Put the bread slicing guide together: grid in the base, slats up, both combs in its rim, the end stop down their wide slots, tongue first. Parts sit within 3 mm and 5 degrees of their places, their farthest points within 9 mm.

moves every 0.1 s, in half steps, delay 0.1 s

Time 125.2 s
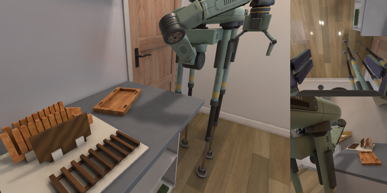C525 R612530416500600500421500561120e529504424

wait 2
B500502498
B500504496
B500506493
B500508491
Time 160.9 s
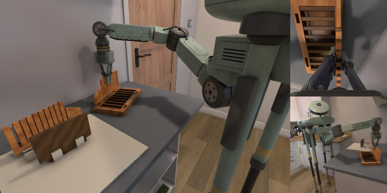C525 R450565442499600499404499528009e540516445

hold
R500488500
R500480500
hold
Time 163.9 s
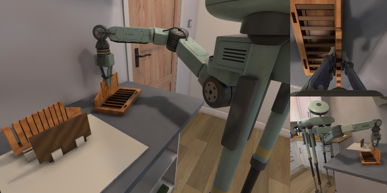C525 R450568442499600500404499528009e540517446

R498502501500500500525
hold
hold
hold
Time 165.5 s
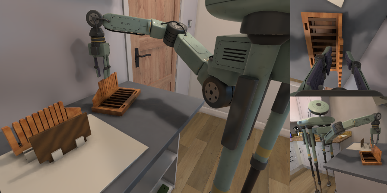C525 R446554433499600500404499528034e536510441

R453490400500504500500e436516476
R451496401500508500500
R452500403500510500500
R450502397500510500500
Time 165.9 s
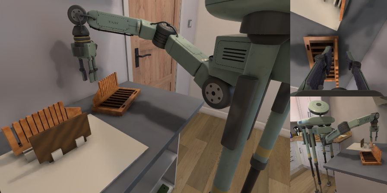C525 R435552412499600500405499532034e523511435

R451504399500510500500
R451504401498510501500
R454506402498510501500
R453508398500510500500
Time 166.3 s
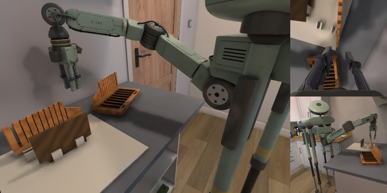C525 R425552390500600500408500539034e509510423

R453508400500510500500
R459508409
R466508421
R476508447
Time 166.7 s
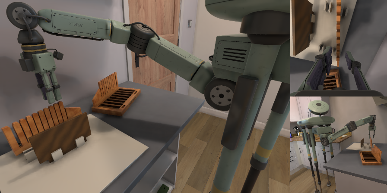C525 R415554369501600500410500544034e496511407

R484508466
R494506485
R499502496
hold
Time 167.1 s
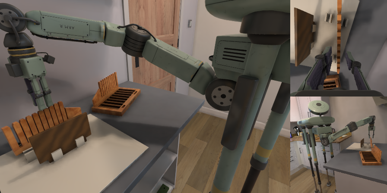C525 R412556363500600500410500544034e492513401

hold
R500512500500502500500
R498528501
R498544501
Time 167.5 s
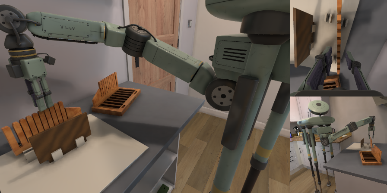C525 R412557363500600500411500545034e492513401

R500550500
R500544500
R500534500
R500518500
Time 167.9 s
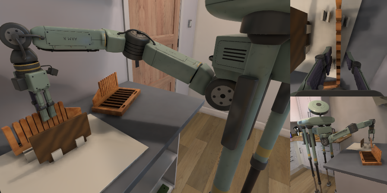C525 R412567363500600500411500545034e492517404

hold
hold
R500500500500500500466
hold
hold
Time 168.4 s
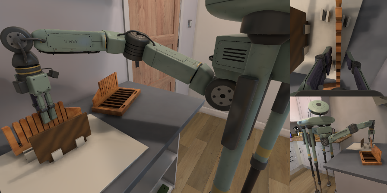C525 R412568363500600500411500545033e492518404

hold
hold
hold
hold
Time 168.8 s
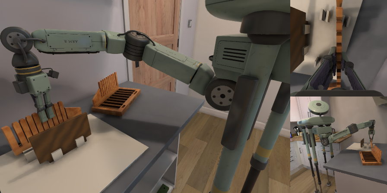C525 R412568363500600500411500545009e492518404

hold
R500498500
R500484500
R500468500
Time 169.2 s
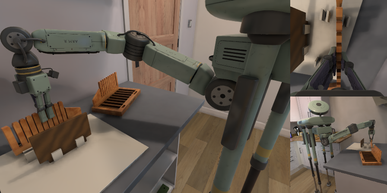C525 R412568363500600500411500545009e492518404

R500448500
R501434502500498500500
R506430515500490500500
R510434526500480500500
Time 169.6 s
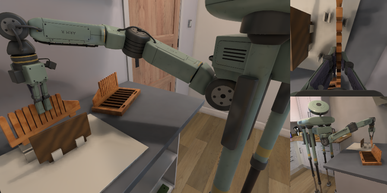C525 R412558363500600500410500544009e492514402

R516450530500470500500
R518462529500464500500
R519470527500462500500
R521476524500464500500
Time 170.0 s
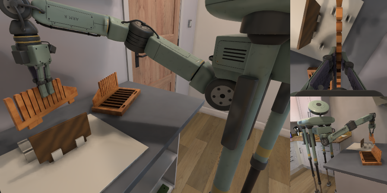C525 R415547369500600500403500525009e495509404

R522478523500464500500
R523480525500464500500
R526484526500462500500
R526486526502462499500
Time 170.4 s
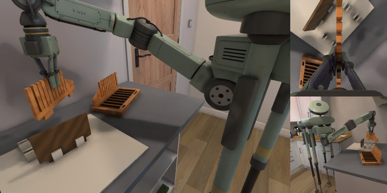C525 R420542374499600500400499497009e500507409

R526488526502462499500
R528488526499464498500e518506527
R530490527499464498500
R528492527500464500500
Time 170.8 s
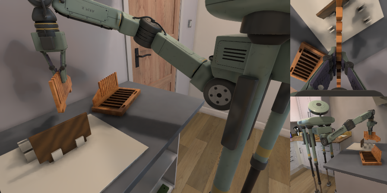C525 R426539380500600500405500469009e504507415

R528494526500462500500
R529496525499462498500
R529498525499464498500
R530498527502464499500
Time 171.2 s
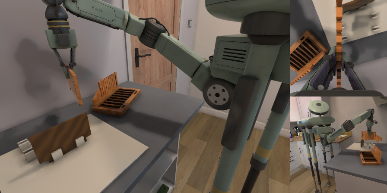C525 R432538386500600500418500443009e509508421

R529498525500462500500
R528500526500462500500
R528502527500464500500
R530502527499464498500
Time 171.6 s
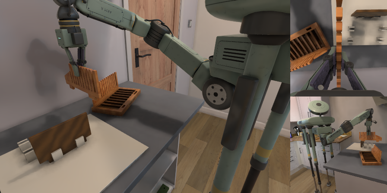C525 R438538391500600500437500423009e514510428

R530502527499462498500
R528502526502464499500
R528504526502464499500
R529506525500462500500
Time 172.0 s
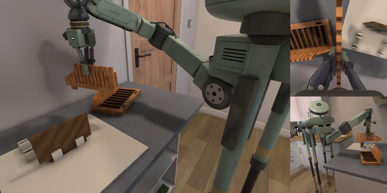C525 R445539397500600500461500408009e520512433

R529506525500462500500e532502521
R528506526499464498500e535496518
R528506526499464498500
R528508526500464500500
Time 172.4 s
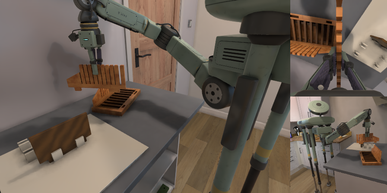C525 R451540403500600500488500401009e527513438

R528508526500464500500e530510520
R528508526501464497500e538494515
R528510526502462499500e538496515
R528510526500462500500e533508517
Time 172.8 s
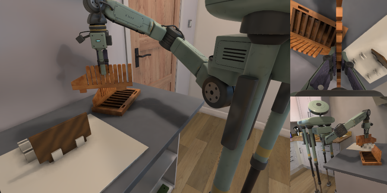C525 R457542408500600500516500401009e533515442

R528510526499464498500e536500514
R526512526499464498500e537496511
R526512526500464500500
R526512526500464500500
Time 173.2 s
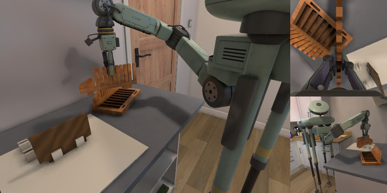C525 R463545414500600500543500410009e541515445

R526512526500464500500e534502510
R525514524500462500500e540494508
R525514524500462500500
R526516526500464500500e533506508
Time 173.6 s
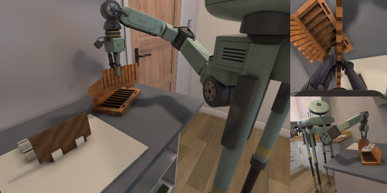C525 R469548419500600500567500425009e549517448

R524516527500464500500e538496504
R525514524502462499500
R526516526502462499500e530514510
R525522531499464498500e536502505
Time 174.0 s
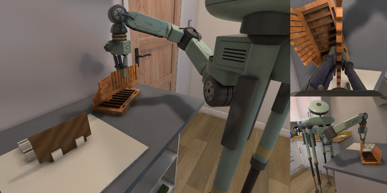C525 R474551425500600500585500447009e556518450

R529528536499466498500e543506506
R530534537500472500500e543524511
R523536530500482500500e534526510
R513530516e522506502
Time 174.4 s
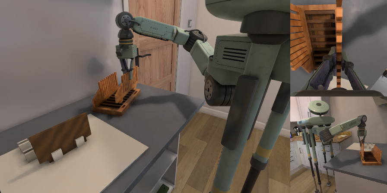C525 R480558432500600500595500470009e565521452

R505516507e514494498
hold
hold
hold
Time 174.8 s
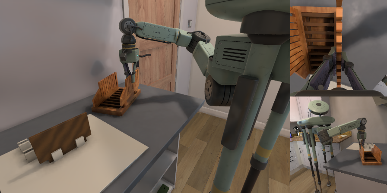C525 R482562435500600500596500473009e568522452

R497498499
R493498499497504499500
R491502499497506499500
R494506500
R497508499
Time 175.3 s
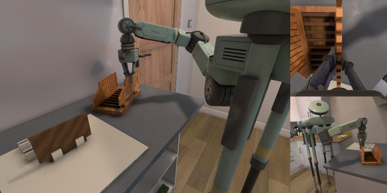C525 R481562435501600499596499470009e566522452

R500508500
R500508500
R500510500
R500510500
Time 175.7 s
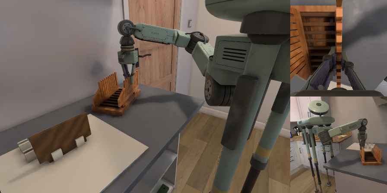C525 R480564435501600499595499470009e566523452

R500510500
R500510500500500500500
R500510500
R500510500
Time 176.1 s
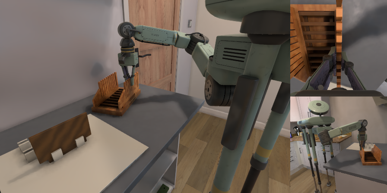C525 R481566435501600499595499470009e566524453

R500510500
R500510500
R500510500
R500514500
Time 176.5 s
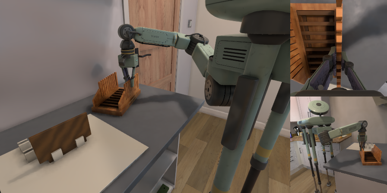C525 R481568434501600499595499470009e567525453

R500518500
R500522500
R498502501
hold
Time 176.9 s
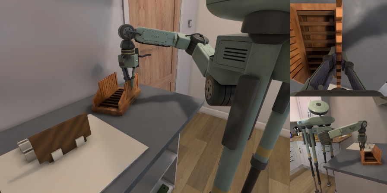C525 R481568434501600499595499470009e567525453

hold
hold
hold
R500500500
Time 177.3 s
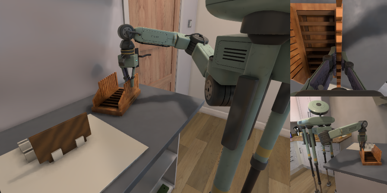C525 R480568435501600499596499470009e566525453

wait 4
R500500500500500500525
hold
hold
hold
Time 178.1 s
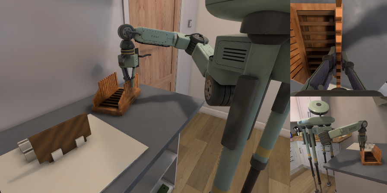C525 R481568434501600499595499470012e566524453

hold
hold
R500494500
R500482500
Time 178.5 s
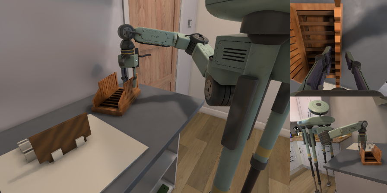C525 R480568435501600499596499470034e566524453

R500466500
R500452500
R496448501
R491458504
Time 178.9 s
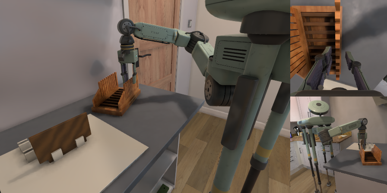C525 R480561435501600499596499470034e566521452

R475470508
R452476515
R428484520
R412494523501500502500
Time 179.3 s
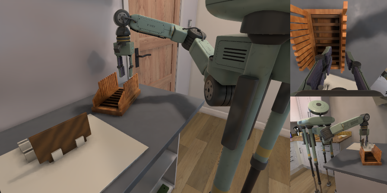C525 R475553437501600499596499470034e560517450

R405502526
R414506526
R429510522501498504500
R451512518
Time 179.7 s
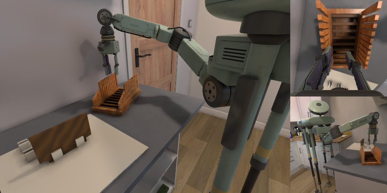C525 R456553442501600499595498470034e542517447

R472510511
hold
hold
hold
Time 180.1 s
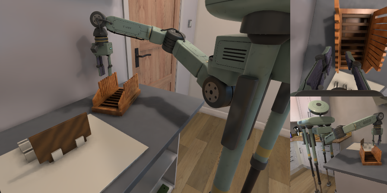C525 R449555444500600499596500471034e535519445

R498514501502502499500
R499530503501502497500
R499546503
R500552500
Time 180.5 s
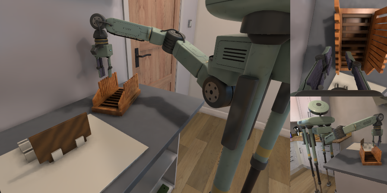C525 R448558444501600500596499470034e535520445

R500546500
R500534500
R500518500
hold
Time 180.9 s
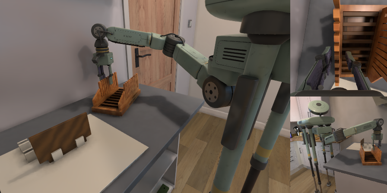C525 R448567445501600500596499470034e536524447

hold
R500500500500500500466
hold
hold
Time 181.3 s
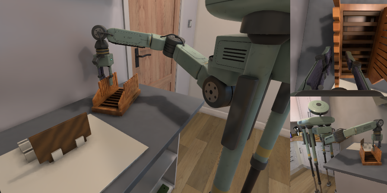C525 R448568444501600500596499470033e536525447

hold
hold
hold
hold
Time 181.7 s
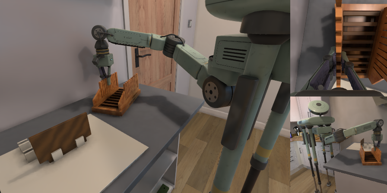C525 R448568444501600500596499470009e536525447

hold
hold
R500502500
R500506500
